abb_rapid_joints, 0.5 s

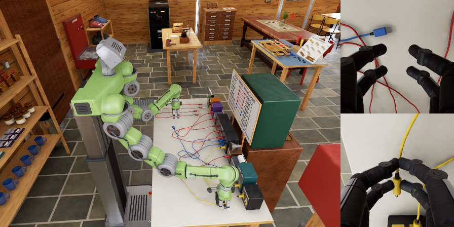R joints 17 36 7 58 134 128 27, 597 -360 843, -3 0 -100, 0 100 0, 0, tips 18 -2 147, 18 7 147, -18 10 145, -18 -12 145. L joints 34 -18 63 71 66 -155 -57, 399 411 903, 0 0 -100, 0 100 0, 30, tips 18 23 147, 18 -23 147, -18 -23 147, -18 23 147. Torso joints 724. Base. Camera 310 -998 1918, 2 82 -57, 100 -5 -3
T_ROB_R: MoveAbsJ [17.3,35.9,7.1,57.6,134.0,127.6,27.0], vmax, fine, tool0;
T_ROB_R: g_MoveTo 0.0;
T_ROB_R: Set_thumb [18.1,-2.3,146.7];
T_ROB_R: Set_index [18.4,7.1,147.1];
T_ROB_R: Set_middle [-18.4,10.2,144.9];
T_ROB_R: Set_ring [-18.4,-11.8,145.1];
T_ROB_L: MoveAbsJ [34.0,-17.9,62.7,70.8,66.4,-155.5,-57.4], vmax, fine, tool0;
T_ROB_L: g_MoveTo 30.1;
T_ROB_L: Set_thumb [18.4,23.2,146.8];
T_ROB_L: Set_index [18.4,-22.9,146.8];
T_ROB_L: Set_middle [-18.4,-22.9,146.8];
T_ROB_L: Set_ring [-18.4,22.9,146.8];
Set_torso [724.0];
Set_base [0.0,0.0,0.0];

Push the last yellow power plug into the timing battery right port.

T_ROB_R: MoveAbsJ [20.0,32.8,9.0,60.2,132.3,130.2,22.6], vmax, fine, tool0;
T_ROB_R: Set_thumb [18.2,32.7,119.7];
T_ROB_R: Set_index [18.4,-40.4,105.7];
T_ROB_R: Set_middle [-18.4,-32.6,112.2];
T_ROB_R: Set_ring [-18.4,31.7,111.9];
T_ROB_L: MoveAbsJ [34.0,-17.9,62.6,70.8,66.4,-155.5,-57.4], vmax, fine, tool0;
T_ROB_L: Set_thumb [18.4,22.8,147.4];
T_ROB_L: Set_index [18.4,-22.6,146.9];
T_ROB_L: Set_middle [-18.4,-22.6,146.9];
T_ROB_L: Set_ring [-18.4,22.6,146.9];
Set_base [16.5,18.6,0.0];
